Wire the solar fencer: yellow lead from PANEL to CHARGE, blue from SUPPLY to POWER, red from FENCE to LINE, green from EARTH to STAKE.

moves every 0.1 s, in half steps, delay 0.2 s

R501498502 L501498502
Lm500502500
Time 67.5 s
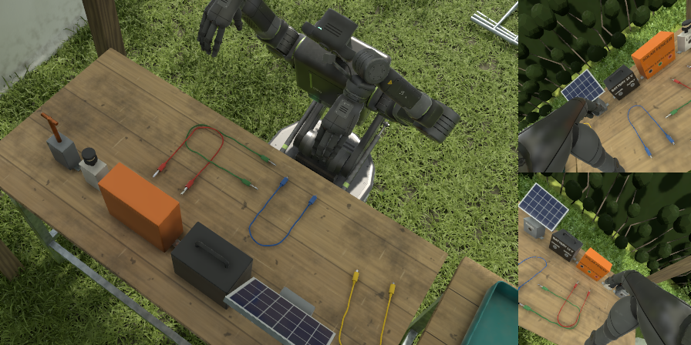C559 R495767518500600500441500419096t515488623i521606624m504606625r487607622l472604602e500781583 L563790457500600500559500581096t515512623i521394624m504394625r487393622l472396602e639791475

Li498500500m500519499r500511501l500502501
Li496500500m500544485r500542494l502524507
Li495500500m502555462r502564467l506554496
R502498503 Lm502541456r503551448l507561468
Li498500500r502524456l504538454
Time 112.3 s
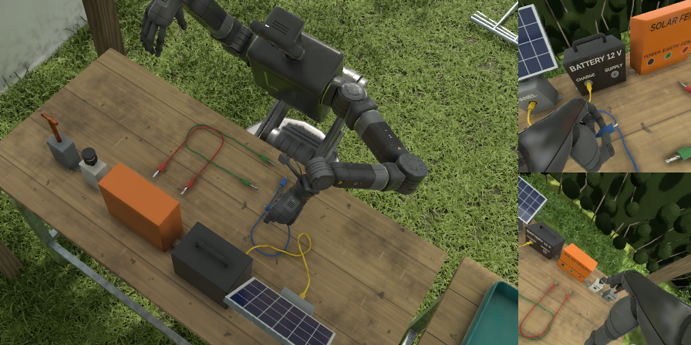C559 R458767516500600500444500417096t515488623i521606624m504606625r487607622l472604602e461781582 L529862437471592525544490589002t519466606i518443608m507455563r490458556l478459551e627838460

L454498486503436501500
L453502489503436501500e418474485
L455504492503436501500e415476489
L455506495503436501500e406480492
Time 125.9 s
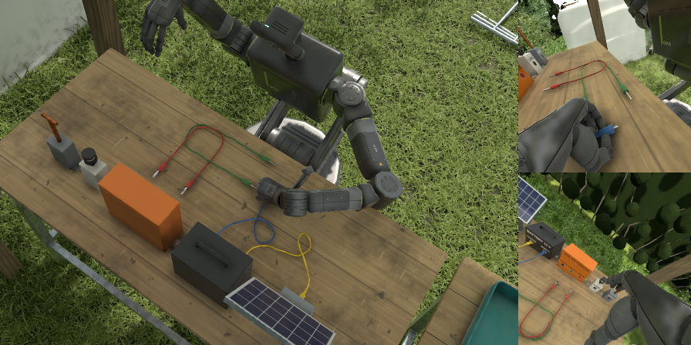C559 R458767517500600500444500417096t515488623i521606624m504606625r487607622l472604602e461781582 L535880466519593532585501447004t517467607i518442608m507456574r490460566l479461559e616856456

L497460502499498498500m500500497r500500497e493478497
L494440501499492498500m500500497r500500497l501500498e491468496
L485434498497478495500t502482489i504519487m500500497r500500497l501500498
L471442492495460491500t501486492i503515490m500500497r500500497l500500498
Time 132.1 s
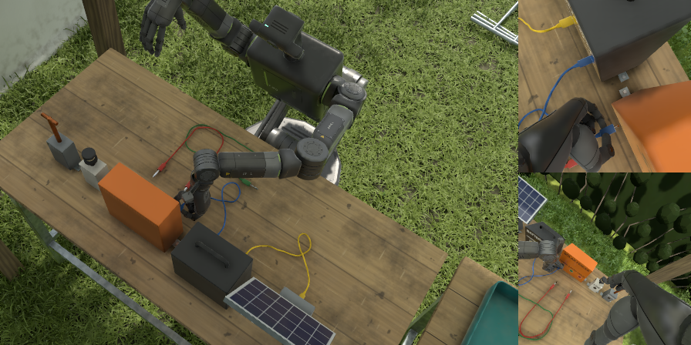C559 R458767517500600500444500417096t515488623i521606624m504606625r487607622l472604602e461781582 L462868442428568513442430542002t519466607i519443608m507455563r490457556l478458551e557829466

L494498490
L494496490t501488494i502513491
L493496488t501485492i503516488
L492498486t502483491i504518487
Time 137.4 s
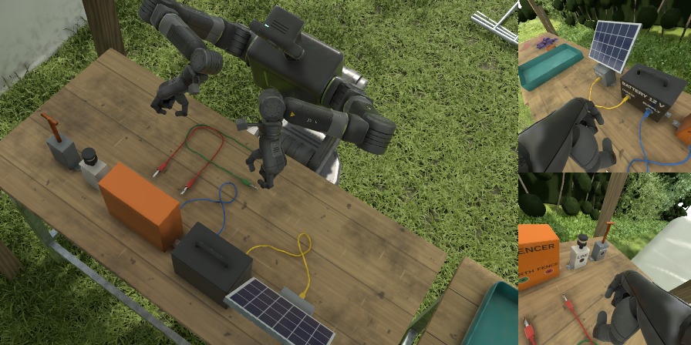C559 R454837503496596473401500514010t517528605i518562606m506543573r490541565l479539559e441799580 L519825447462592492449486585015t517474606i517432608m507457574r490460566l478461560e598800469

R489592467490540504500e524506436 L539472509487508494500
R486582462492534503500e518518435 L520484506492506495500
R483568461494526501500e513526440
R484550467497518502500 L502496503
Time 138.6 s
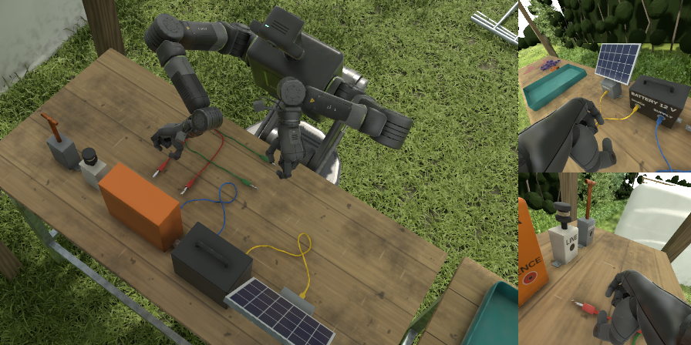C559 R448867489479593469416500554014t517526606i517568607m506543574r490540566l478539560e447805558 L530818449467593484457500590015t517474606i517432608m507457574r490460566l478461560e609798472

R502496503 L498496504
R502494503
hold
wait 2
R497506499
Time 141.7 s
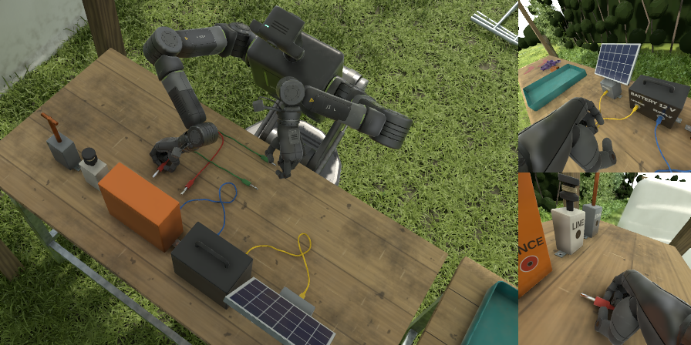C559 R445880485479593469417500555003t518533607i518558608m506543574r490540566l478539560e446812553 L530818449467593484457500590015t517474606i517432608m507457574r490460566l478461560e609798472

R499468503t502522486m500500497r500500497l501501497
R501444502499500498500t503523485i505477483m500500497r500500497l501501497
R500428496498500497500t502519489i504480487m500500497
R494430475491502489500t501515492i503483490m500500497r500500497l500500498
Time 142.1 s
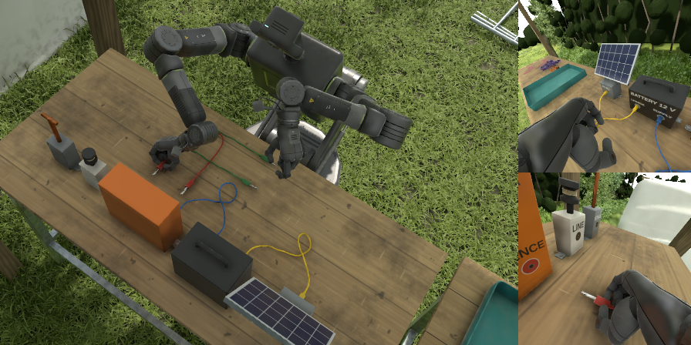C559 R445878485479593469416500555001t518535605i519558607m506543571r490540563l479539557e446811554 L530818449467593484457500590015t517474606i517432608m507457574r490460566l478461560e609798472

R491450454487504482500t501510494i503487493m500500497l500500498
R480488444486504481500t501511494m500500497r500501497l500500498
R474520446491504485500t502514492i503485490m500500497l500501498e502528473
R473524456495502491500t502517490i504483488m500500497r500501498l500501498e507524472
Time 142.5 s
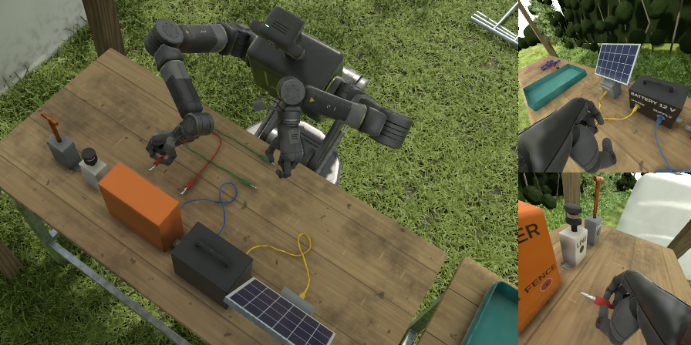C559 R444865478487592463418511556001t518535606i518558608m506544567r490540559l479540553e447809554 L530818449467593484457500590015t517474606i517432608m507457574r490460566l478461560e609798472

R478508469496500498500t502519488i504481486m500501498r500501498
R487500482t503521487i505479485l500501499
R492496491m500501499r499501499
Rt502519488i504480486r499501499
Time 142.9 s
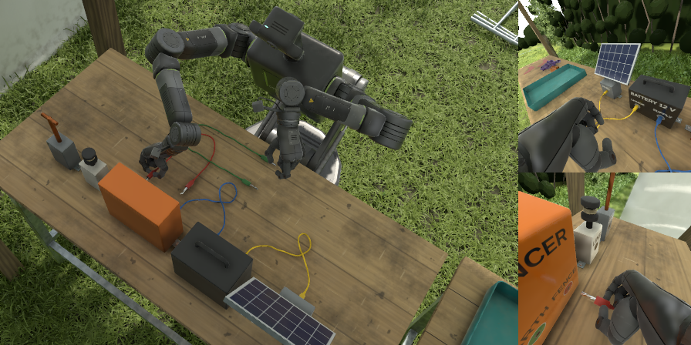C559 R439869469491591460419517557001t518535606i519558608m506544563r490542557l478541551e448812550 L530818449467593484457500590015t517474606i517432608m507457574r490460566l478461560e609798473

R497498499t502515491i504484489m500501498l500501499
Rt501511494i502488492r500501498
Rt501510495i502489493r500501499
Ri500488493m500500501
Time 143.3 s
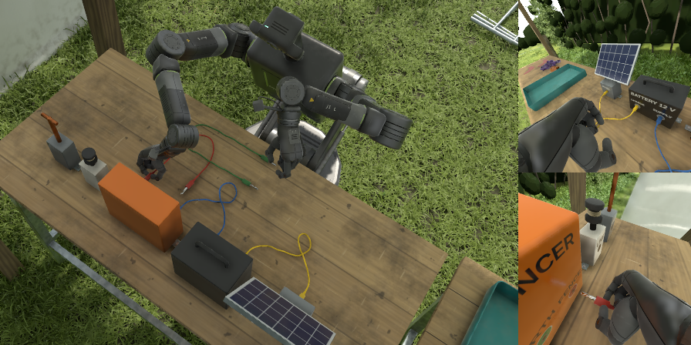C559 R438869468491591460419517557002t518535606i519557608m506545562r490543556l478542550e449813550 L530818449467593484457500590015t517474606i517432608m507457574r490460566l478461560e609798473

R502498503
hold
hold
hold
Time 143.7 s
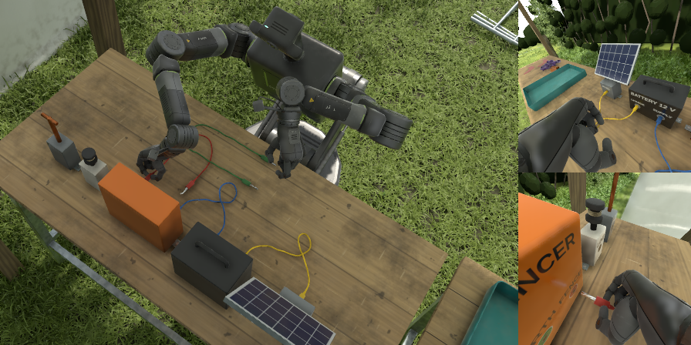C559 R438869468491591460419517556002t517534606i518557608m506545562r490543555l478543550e449813550 L530818449467593484457500590015t517474606i517432608m507457574r490460566l478461560e609798473

R498498501505502497500
R498496501509504492500
R499496498513504490500
R500496500514504489500
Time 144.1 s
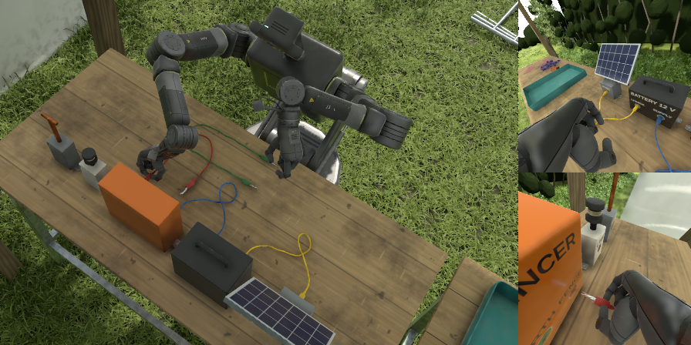C559 R438869468493593463420517558002t517534606i518557608m506545562r490543555l478543550e449813548 L530818449467593484457500590015t517474606i517432608m507457574r490460566l478461560e609798473

R500498500515504491500
R500498500514502492500
R500498500509502495500
hold
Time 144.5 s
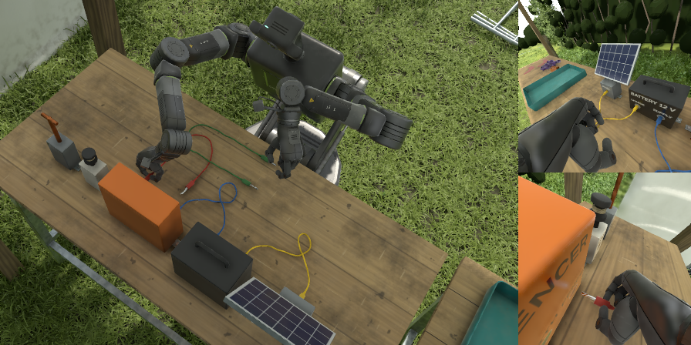C559 R438869468498596472423516562002t517534606i518557608m506545562r490543555l478543550e452815545 L530818449467593484457500590015t517474606i517432608m507457574r490460566l478461560e609798472

R499498503502500499500
hold
R501498502
hold
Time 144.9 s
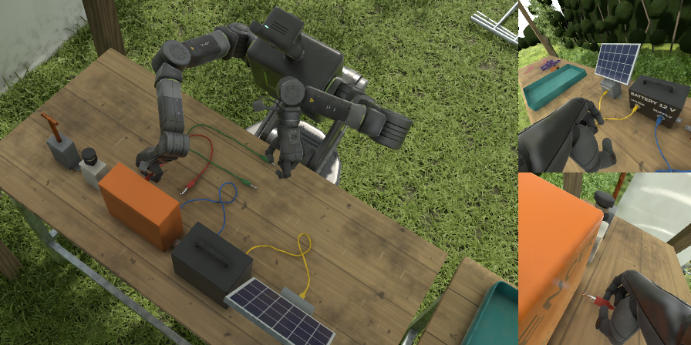C559 R438869468500597475424516562002t517534606i518557608m506545562r490543555l478543550e453816543 L530818449467593484457500590015t517474606i517432608m507457574r490460566l478461560e609798473

hold
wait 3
R498496501497498502500
R496496498495494503500
R493496497493494504500
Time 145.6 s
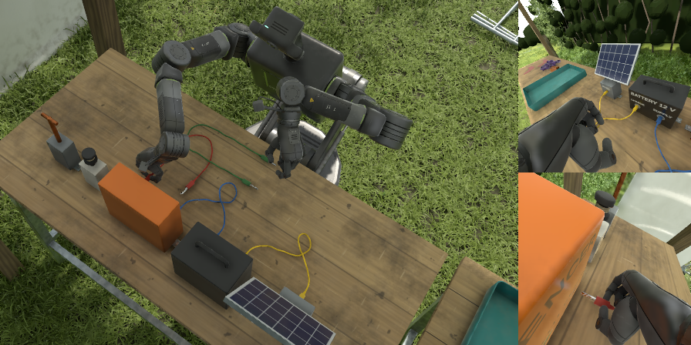C559 R438869468500597475423516562002t517534606i518557608m506545562r490543555l478543550e453816543 L530818449467593484457500590015t517474606i517432608m507457574r490460566l478461560e609798473

R495496496495494503500
R494496494
R493496493
R493498493
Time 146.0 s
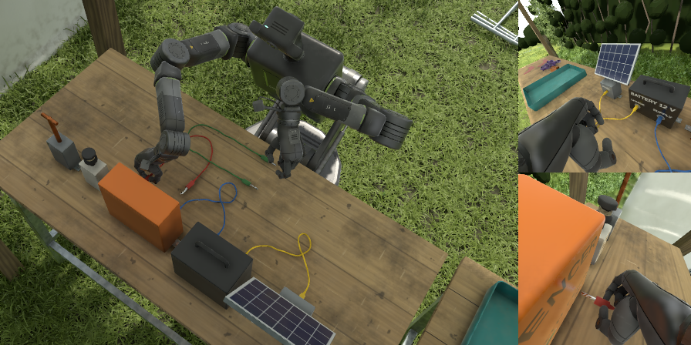C559 R437868466499596471421516558002t517534606i518557608m506545562r490543555l478543550e452815544 L530818449467593484457500590015t517474606i517432608m507457574r490460566l478461560e609798472

R493498493
hold
R498498501498500501500
hold
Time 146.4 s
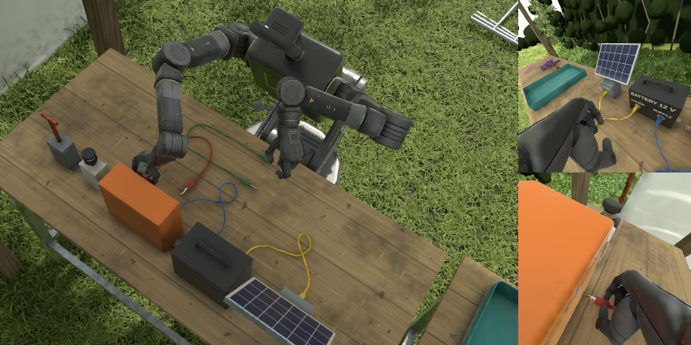C559 R436868464499596471420516558002t517534606i518557608m506545562r490543555l478543550e453816542 L530818449467593484457500590015t517474606i517432608m507457574r490460566l478461560e609798472

hold
hold
R498498497
R495498491502500499500
R493498488
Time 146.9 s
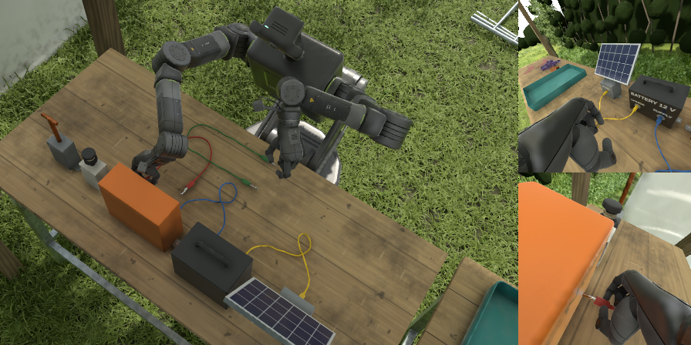C559 R436868464498596471420517558002t517534606i518557608m506545562r490543555l478543550e453816542 L530818449467593484457500590015t517474606i517432608m507457574r490460566l478461560e609798473

R493498488
R493498488t503512494i503487491r500500501l500499501
R490498487t503514493i503485490
R492498486t504517491i504483488
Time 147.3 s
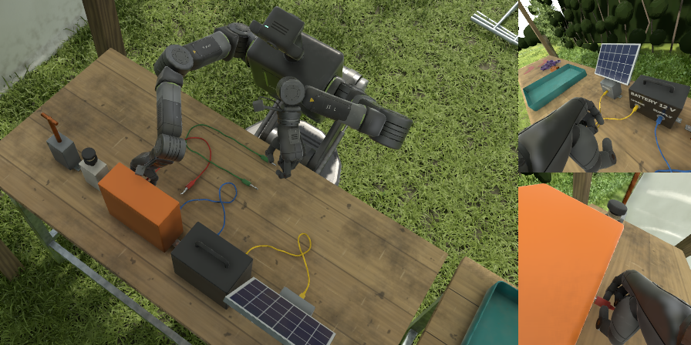C559 R435868462499596472421516559002t517534606i518558608m506545562r490543555l478543550e455818540 L530818449467593484457500590015t517474606i517432608m507457574r490460566l478461560e609798473

R492498486t504519489i505481486l501500500
R491498485t505521488i505479484
R487498482t506523486i506477482
R487498480t505523485
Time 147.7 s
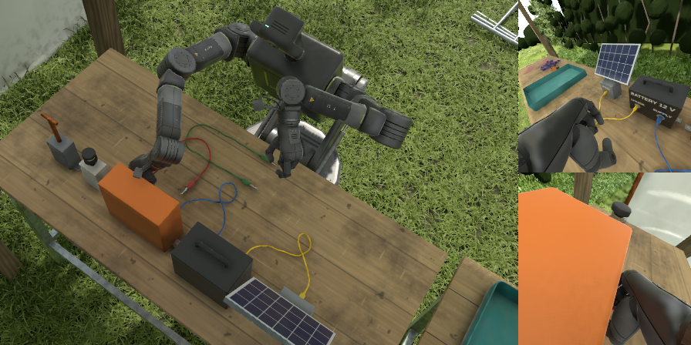C559 R434868461499596472421516559002t516535606i518558608m506545562r490543556l478542551e457819538 L530817449467593484457500590015t517474606i517432608m507457574r490460566l478461560e609798472

R489496483 L500500500
hold
hold
hold
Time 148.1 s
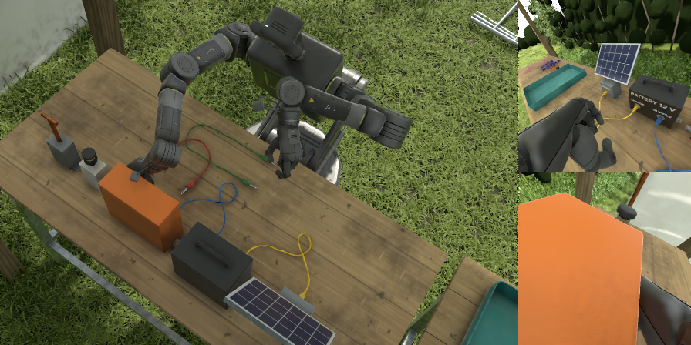C559 R432869458499596472421516559001t515535605i518558608m506545562r490543556l478542551e460821535 L530818449467593484457500590015t517474606i517432608m507457574r490460566l478461560e609798472

hold
R497496495
R498496501
R499496506
R501496509
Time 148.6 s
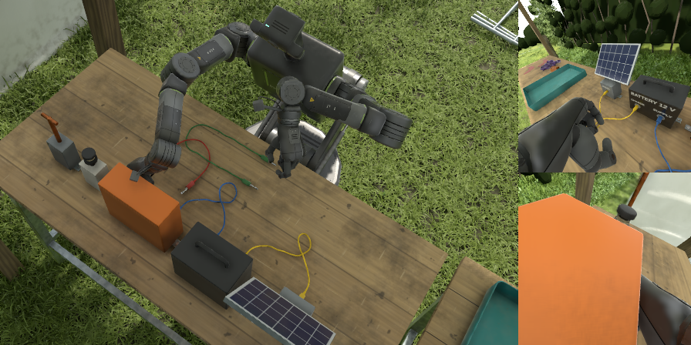C559 R432869458499596472421516559001t515536605i518558608m506545562r490543556l478542551e460822535 L530818449467593484457500590015t517474606i517432608m507457574r490460566l478461560e609798472

R503496508
R501496506t504518489i504482488
R500496504t501507497i502493497
R499496503t499500500i500501500
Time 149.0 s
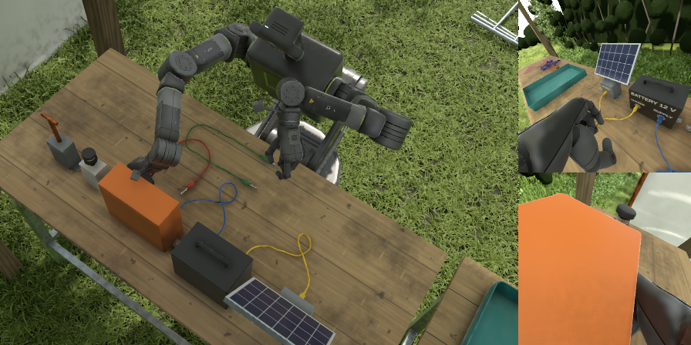C559 R432869458499596471420516558001t516535606i518558608m506545562r490543556l478542551e458820537 L530818448467593484456500590015t517474606i517432608m507457574r490460566l478461560e609798472

Rt499499500
Rt500498499i499502499
Rt500497500i499502500
Rt500494500i499506499m500499502r500499501l500499501
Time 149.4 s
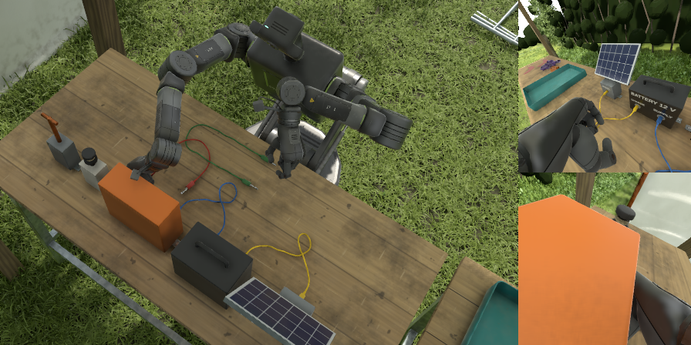C559 R432868459499596472420516558004t515534606i518560609m506545562r490543556l478542551e458820536 L530818449467593484457500590015t517474606i517432608m507457574r490460566l478461560e609798472

Rt501490501i499509499m500499505r500500503
Rt501494500i499506499m500499506r500499504l501498505
Rt501498500m500500506r500497505l501499504
R501492506m500500506r500498506l501498504 L504498500
